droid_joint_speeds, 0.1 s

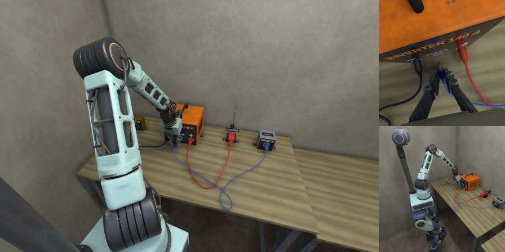R joints -44 35 -32 113 36 25 -18, 526 150 59, 26 3 -96, 12 -99 0, 16. Torso joints 347. Base. Camera -96 -191 700, 74 31 -60, 38 -93 -1

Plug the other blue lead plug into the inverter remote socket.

[-0.06, 0.14, -0.17, -0.15, 0.24, 0.13, -0.21, 1.00, 0.000, 0.000, 0.000, 0.00]
